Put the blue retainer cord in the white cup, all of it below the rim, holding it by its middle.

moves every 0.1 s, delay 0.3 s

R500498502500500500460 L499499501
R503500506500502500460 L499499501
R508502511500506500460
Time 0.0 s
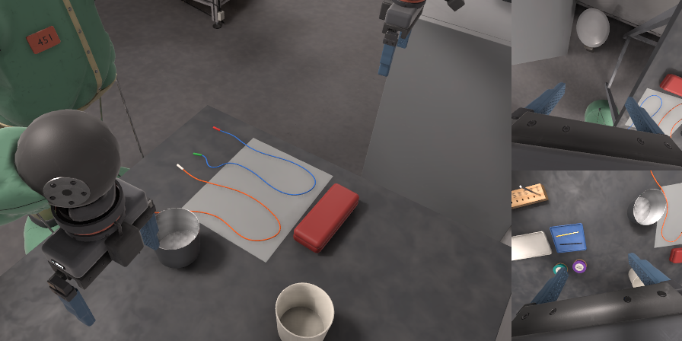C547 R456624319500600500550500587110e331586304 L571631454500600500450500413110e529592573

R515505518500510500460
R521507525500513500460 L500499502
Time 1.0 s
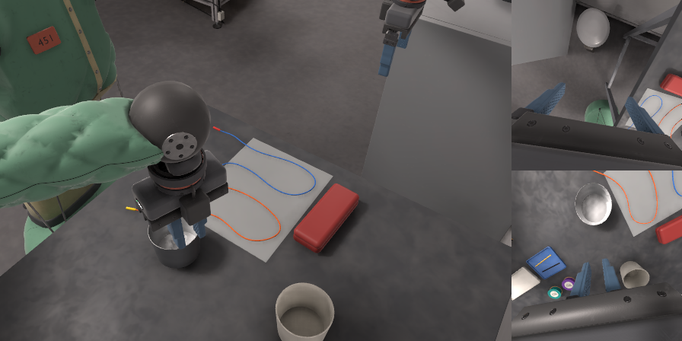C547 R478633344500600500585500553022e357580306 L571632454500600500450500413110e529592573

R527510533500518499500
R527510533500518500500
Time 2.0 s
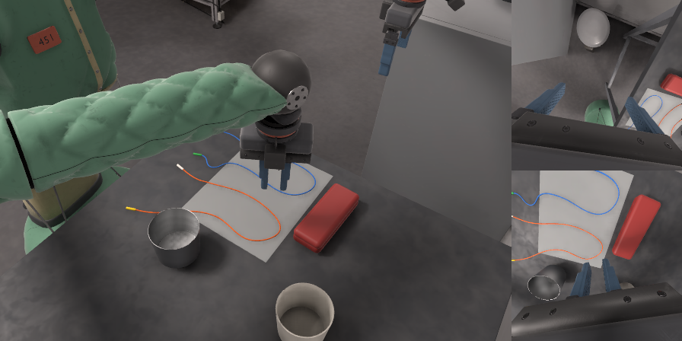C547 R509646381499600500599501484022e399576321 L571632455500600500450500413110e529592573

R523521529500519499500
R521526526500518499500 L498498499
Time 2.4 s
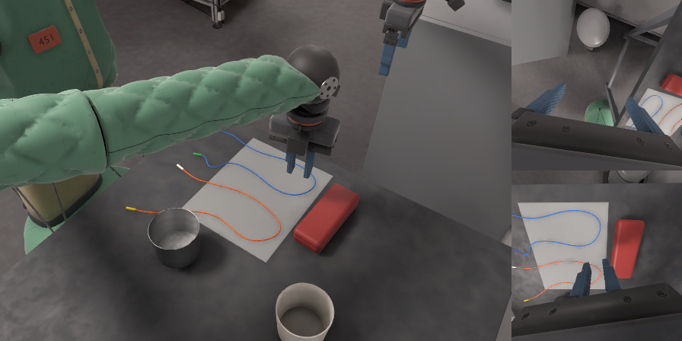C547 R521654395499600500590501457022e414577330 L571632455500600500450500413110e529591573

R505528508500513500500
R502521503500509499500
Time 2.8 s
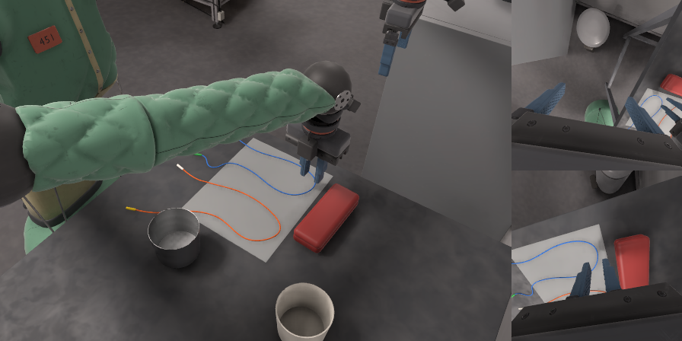C547 R527668401499600500577501436022e423583335 L571632454500600500450500413110e529591573

hold
R499499500
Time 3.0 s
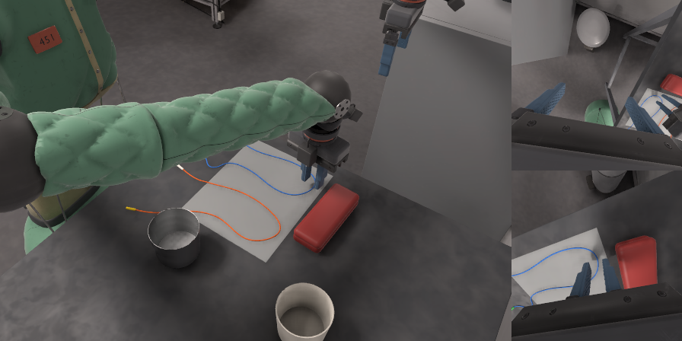C547 R527671402499600500574500433022e424584336 L571632454500600500450500413110e529591573

hold
hold
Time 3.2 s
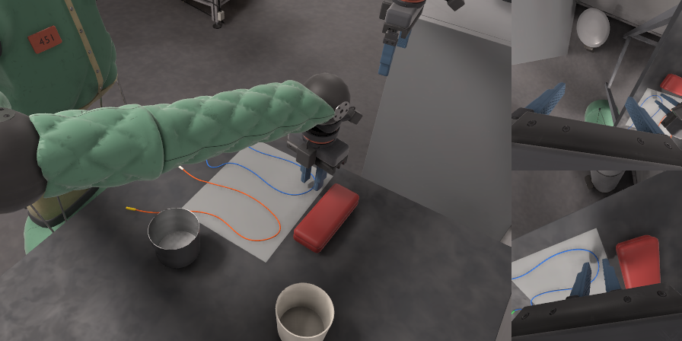C547 R527672402499600500574500432022e424584335 L571632455500600500450500413110e529591573

R498498499
R497497499
hold
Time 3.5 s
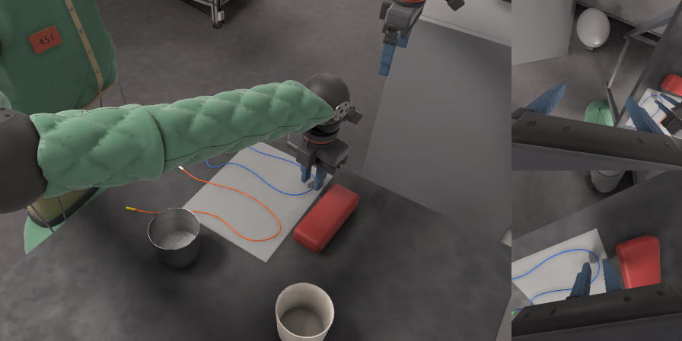C547 R527672402499600500574500432022e424584336 L571632454500600500450500413110e529591573

hold
hold
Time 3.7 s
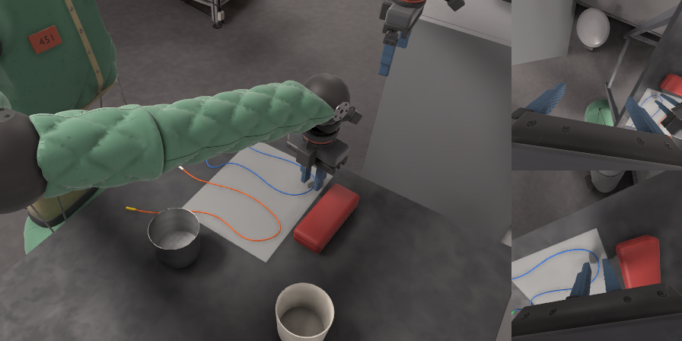C547 R527672402500600500574500432022e424584335 L571632454500600500450500413110e529591573

R499500499e504502503
R499502498e505505503
R499502499e505508502
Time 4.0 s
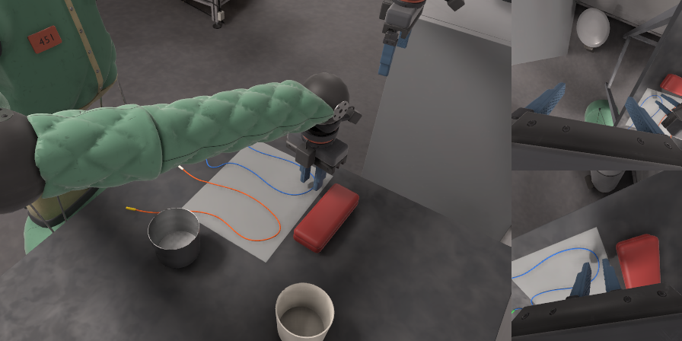C547 R527671402500600500574500432022e424584335 L571632454500600500450500413110e529591573

R499503499
R499504499
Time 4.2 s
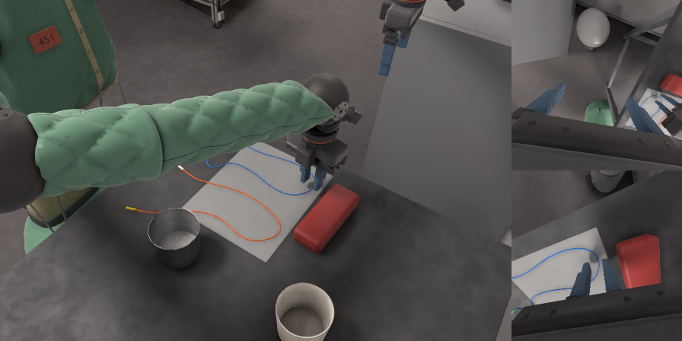C547 R527672401500600500574500432022e424583335 L571632454500600500450500413110e529591573

R499503500
R499502500
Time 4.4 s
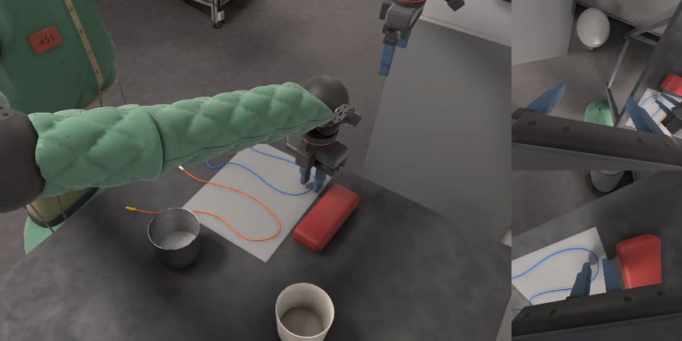C547 R527673401499600500574500432022e424584335 L571632454500600500450500413110e529591573

R499502500
R499502500
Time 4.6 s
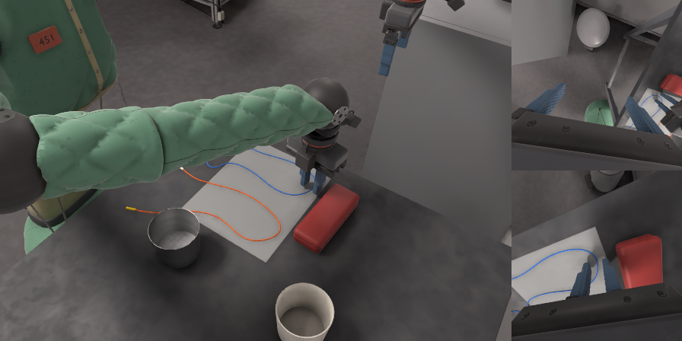C547 R527674401499600500574500432022e424585335 L571632454500600500450500413110e529591573

R499501500
R499499500
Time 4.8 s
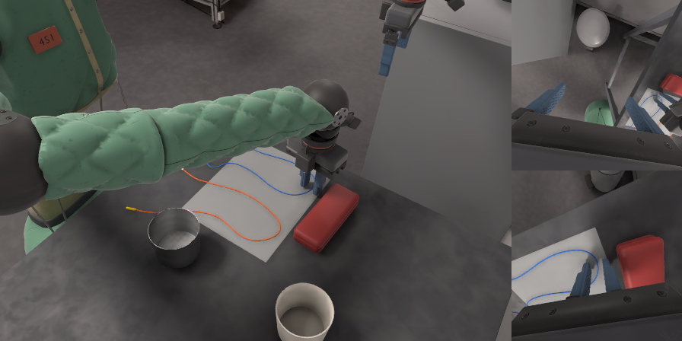C547 R527675401499600500574500432022e424585335 L571632454500600500450500413110e529591573

hold
hold
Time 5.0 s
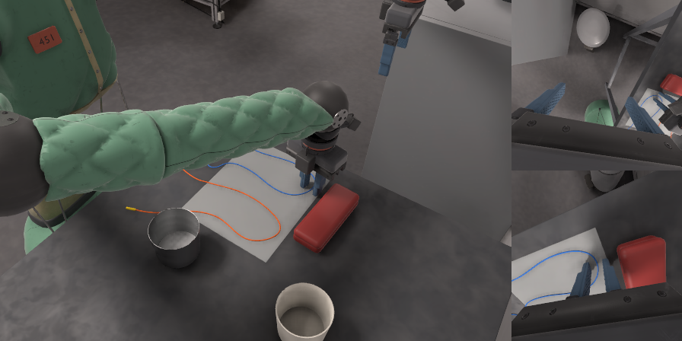C547 R527675401500600500574500432022e424585335 L571632454500600500450500413110e529591573

hold
hold
hold
R498498499
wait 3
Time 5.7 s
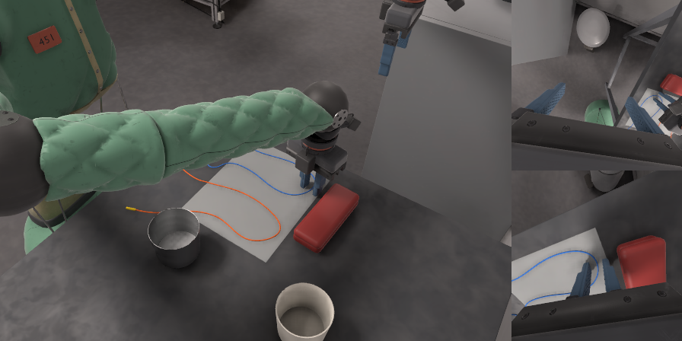C547 R527675401499600500574500432022e424585335 L571632454500600500450500413110e529591573

R498497499
hold
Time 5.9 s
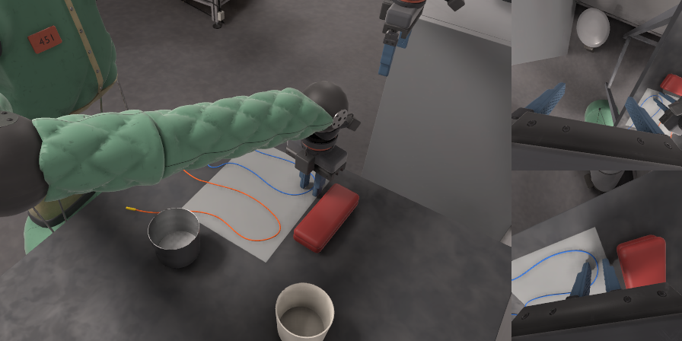C547 R527675401499600500574500432022e424585335 L571632454500600500450500413110e529591573

hold
hold
hold
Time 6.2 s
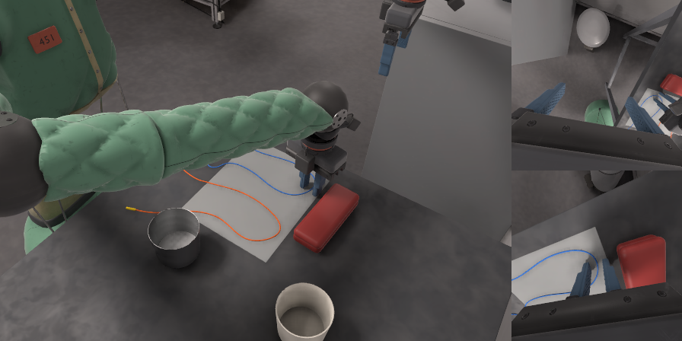C547 R527675401500600500574500432022e424585335 L571632454500600500450500413110e529591573

R499500500
hold
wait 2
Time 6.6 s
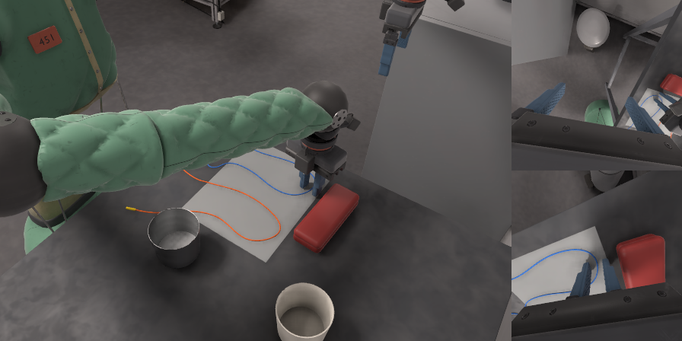C547 R527675401499600500574500432022e424585335 L571632454500600500450500413110e529591573

R499499499500500500478
hold
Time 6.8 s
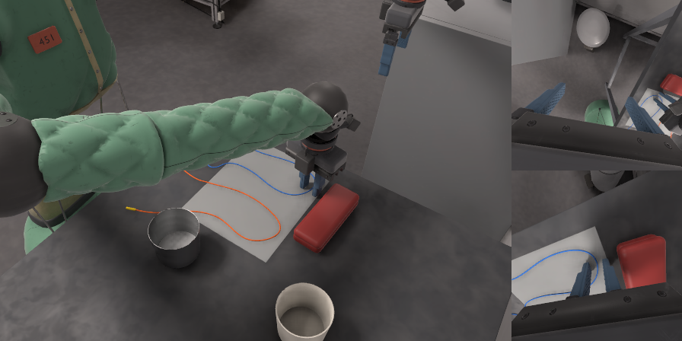C547 R527675401499600500574500432022e424585335 L571632454500600500450500413110e529591573

R498498500
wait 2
R499499500
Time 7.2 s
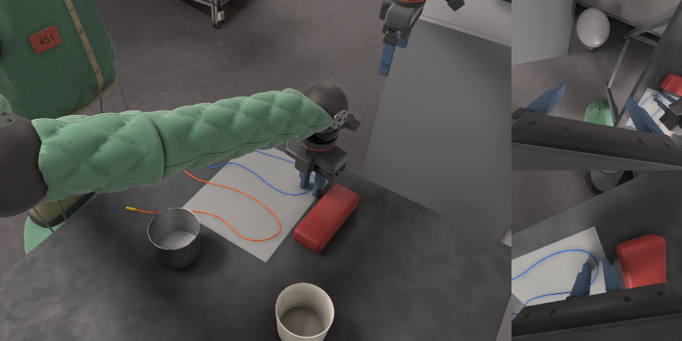C547 R527675401499600500574500432003e424585335 L571632454500600500450500413110e529591573

hold
hold
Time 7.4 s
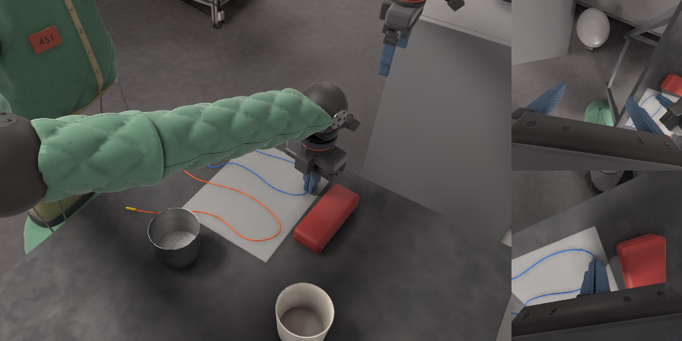C547 R527675401499600500574500432001e424585335 L571632454500600500450500413110e529591573

R499477500
R499456500
R498445500
R498444500e497479505
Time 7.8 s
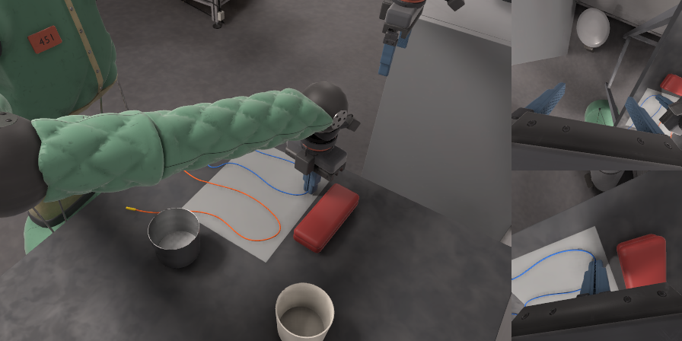C547 R527672401499600500574500432001e423584335 L571632454500600500450500413110e529591573

R499444499e498477507
R499444499
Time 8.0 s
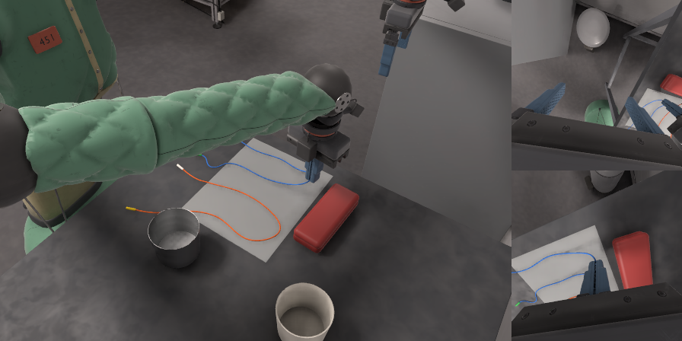C547 R527660401500600500574500432001e421579335 L571632454500600500450500413110e529591573

R499443500
R499445500
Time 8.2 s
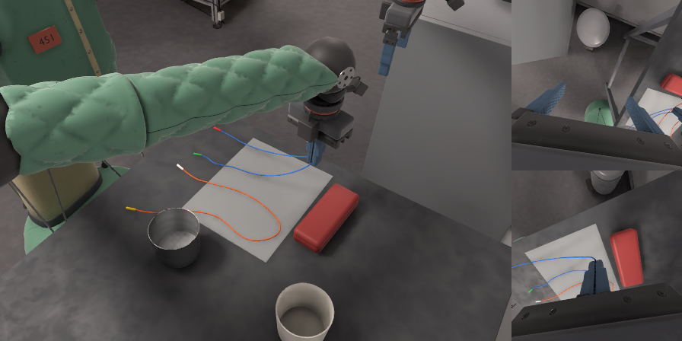C547 R527648401500600500574500433001e420572336 L571631455500600500450500413110e529591573

R499447500
R498449499e500483509
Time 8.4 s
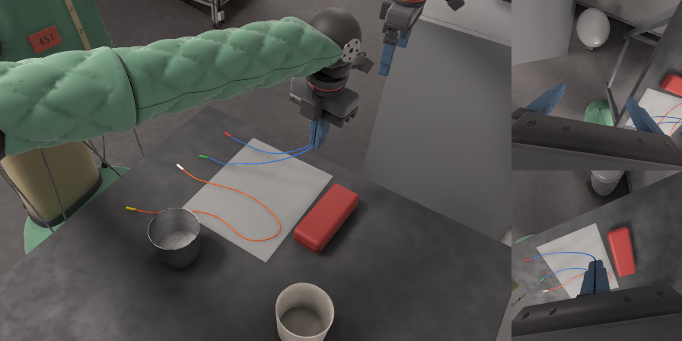C547 R527636401500600500574500432001e418567337 L571632454500600500450500413110e529591573

R498458500e502486509
R499463500e503490508
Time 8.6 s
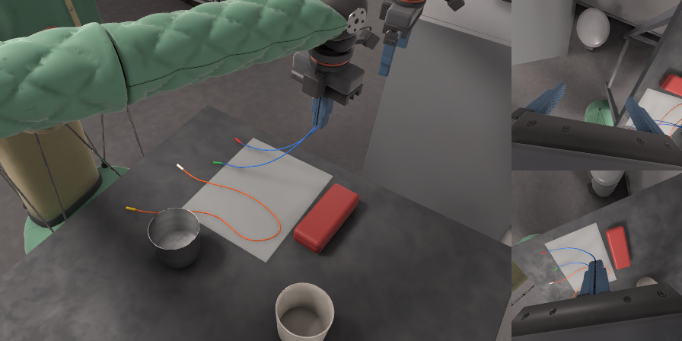C547 R527624401500600500574500432001e417562338 L571632454500600500450500413110e529591573

R499472500e504494507
R499478499
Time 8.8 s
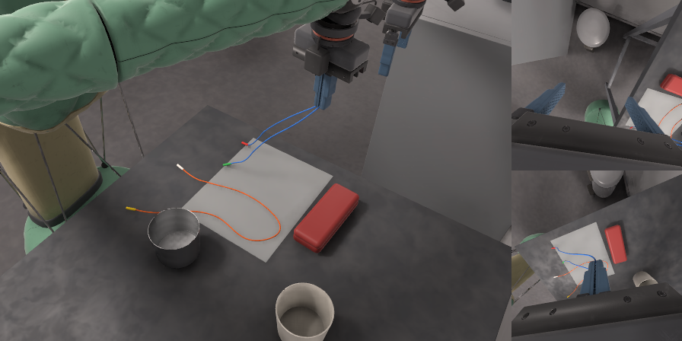C547 R527615401500600500574500432001e415558340 L571632454500600500450500413110e529591573

R498482499
R498485500
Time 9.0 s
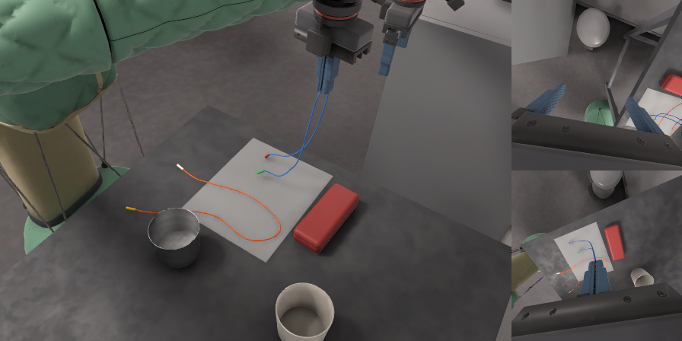C547 R527608401500600500574500432001e415555341 L571632455500600500450500413110e529591573

R498489500
R499492500
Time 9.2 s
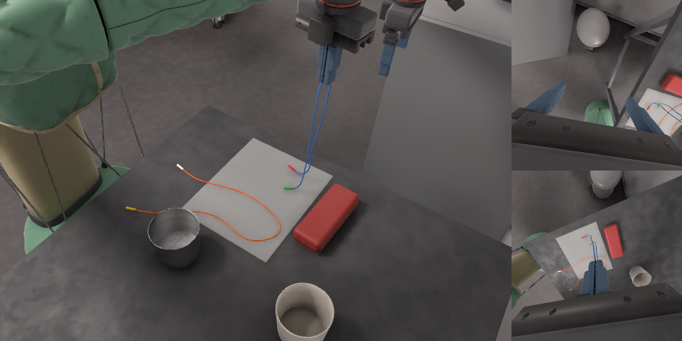C547 R527605401499600500574500433001e415554341 L571632454500600500450500413110e529591573

R499495499
hold
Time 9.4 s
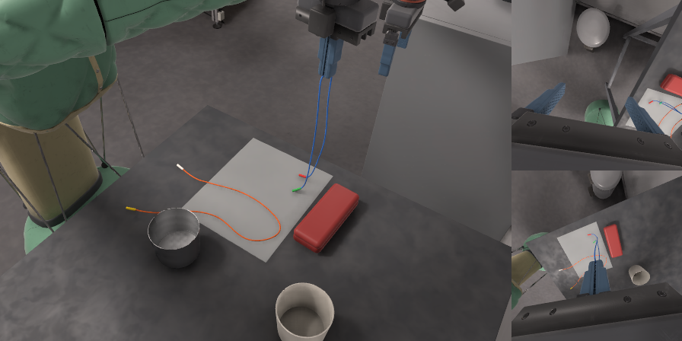C547 R527602401499600500574500433001e414553342 L571632454500600500450500413110e529591573

hold
hold
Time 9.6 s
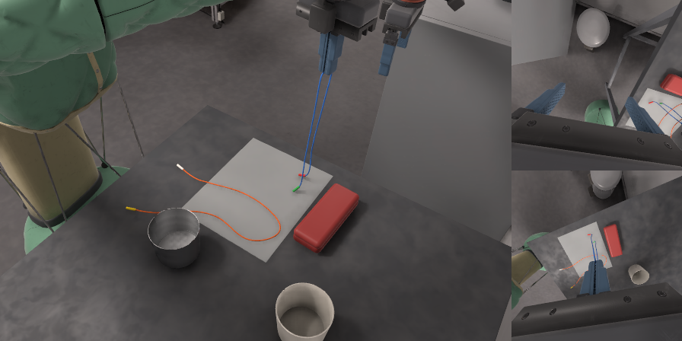C547 R527601401499600500574500433001e415553342 L571632454500600500450500413110e529591573

hold
hold
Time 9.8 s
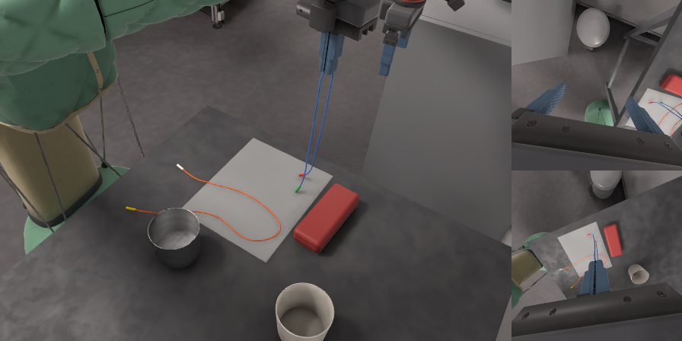C547 R527601401499600500574500433001e414553342 L571632454500600500450500413110e529591573

hold
hold
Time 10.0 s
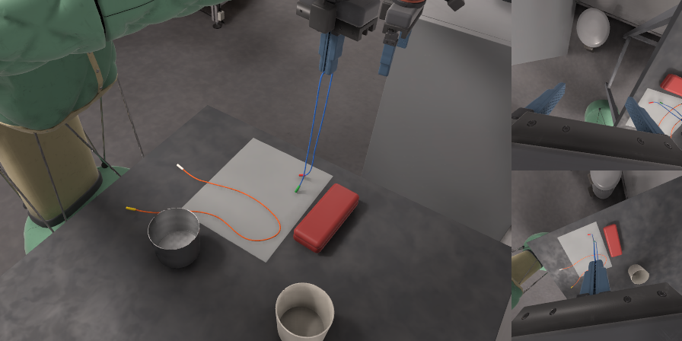C547 R527601401499600500574500432001e414553342 L571632454500600500450500413110e529591573

hold
hold
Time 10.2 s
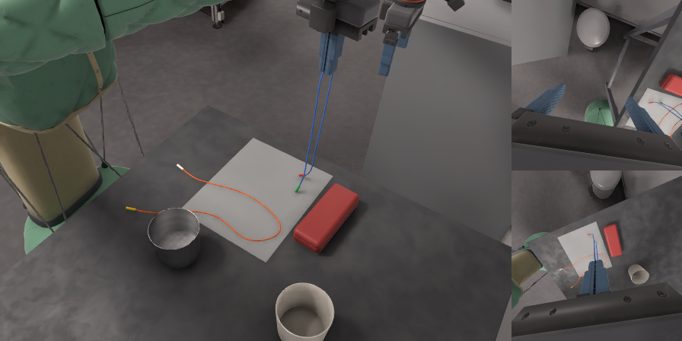C547 R527601401499600500574500432001e414553342 L571632454500600500450500413110e529591573

hold
hold
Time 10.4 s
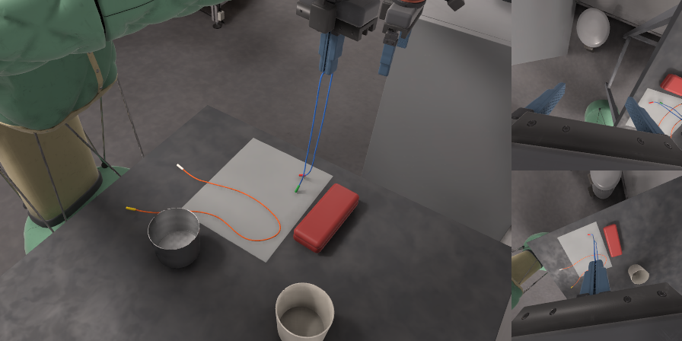C547 R527601401499600500574500432001e414553342 L571632454500600500450500413110e529591573

R498492498
R498483495
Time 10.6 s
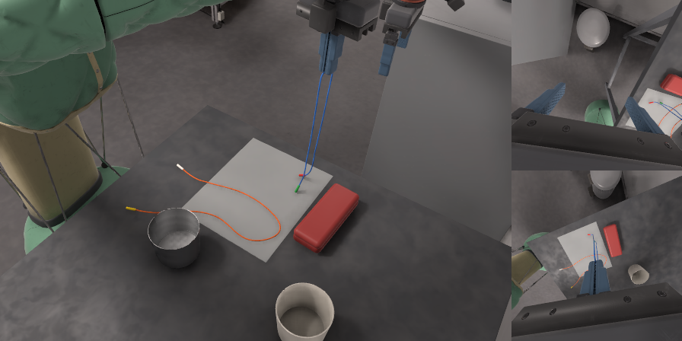C547 R527601401499600500574500432001e414553342 L571632454500600500450500413110e529591573

R497474491
R496469487
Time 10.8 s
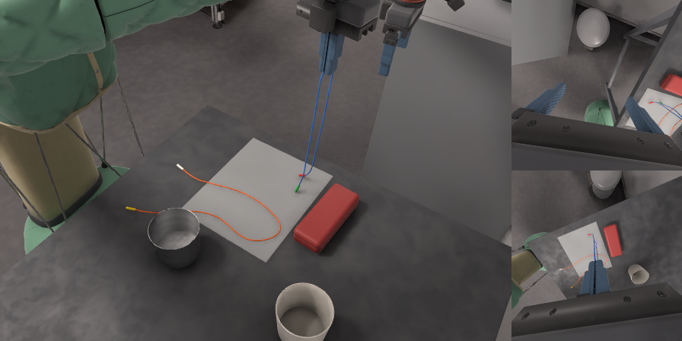C547 R527600400499600500574500432001e414552342 L571632454500600500450500413110e529591573

R495466482e498493503
R495467478e497493503
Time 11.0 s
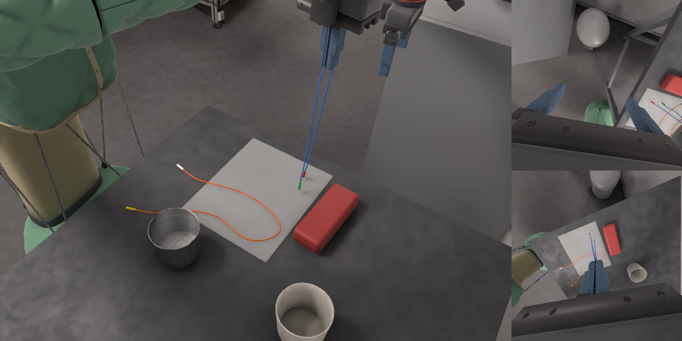C547 R527595399499600500574500432001e413551342 L571632454500600500450500413110e529591573

R495470472
R494475468
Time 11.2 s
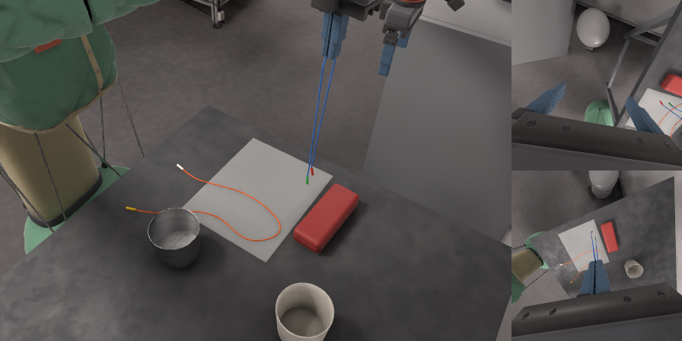C547 R526588395499600500574500432001e411548342 L571632454500600500450500413110e529591573

R494481463
R493487458
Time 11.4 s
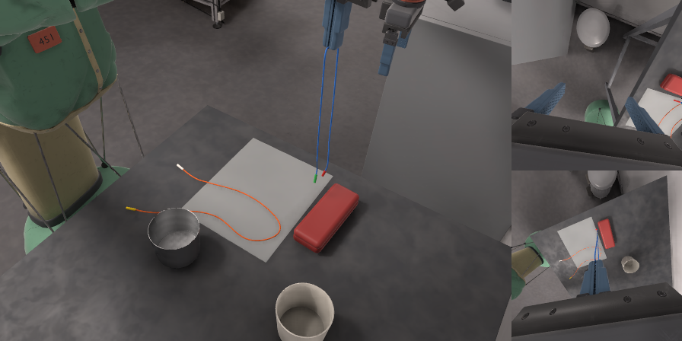C547 R525582389499600500574500433001e409546342 L571632455500600500450500413110e529591573

R492494454e495508491
R491498450e493509489
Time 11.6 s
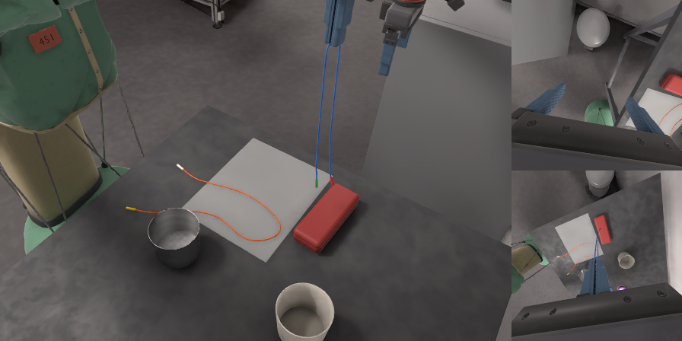C547 R524577381499600500574500432001e406546340 L571632454500600500450500413110e529591573

R491498450e494511489
R492498450e496512491
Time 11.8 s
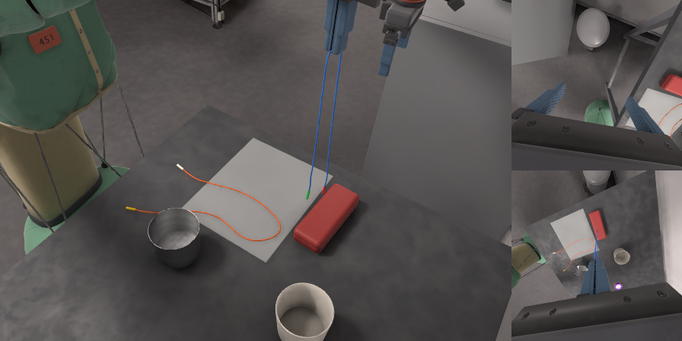C547 R523576371499600500574500432001e403547337 L571632454500600500450500413110e529591573

R493499453e498511493
R493499457e500511494
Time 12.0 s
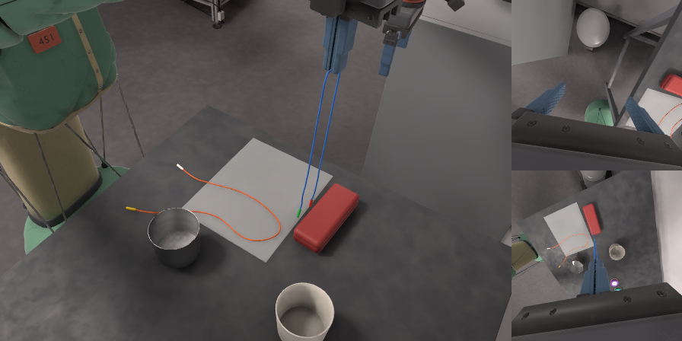C547 R522576360499600500574500432001e400549334 L571632454500600500450500413110e529591573

R493499462e501510495
R493499466e503509497
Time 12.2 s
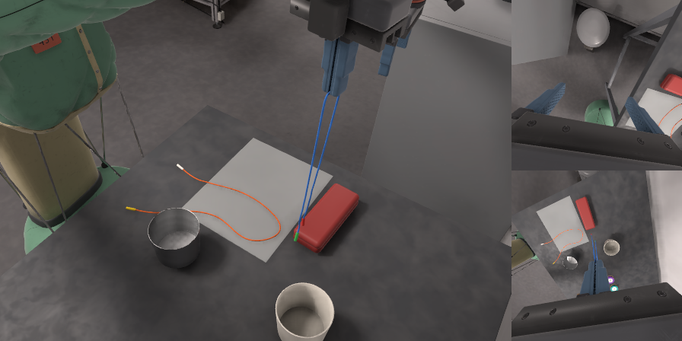C547 R520576349499600500574501433001e398550332 L571632454500600500450500413110e529591573

R494498471e505508499
R495498476e506507500
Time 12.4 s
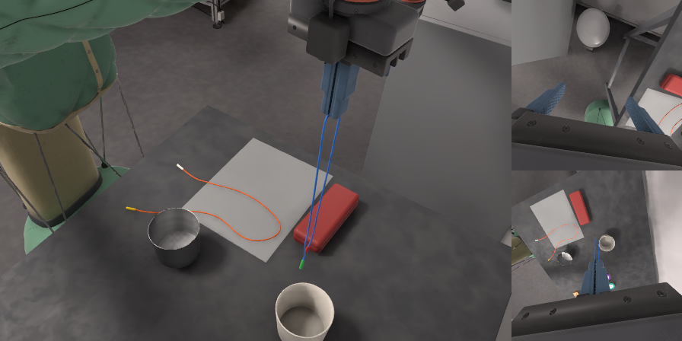C547 R519576341499600500574501432001e396552330 L571632454500600500450500413110e529591573

R496498481
R497498486
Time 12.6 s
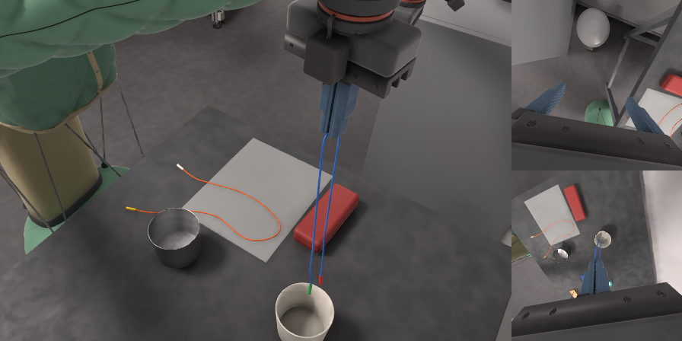C547 R518576334499600500574501433001e395552329 L571632454500600500450500413110e529592573

R497499490
R497499494
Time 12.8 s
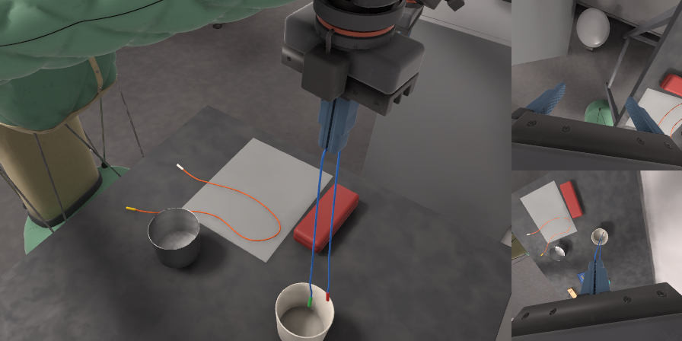C547 R518576330499600500574500433001e394553329 L571631454500600500450500413110e529591573

R498499497
hold
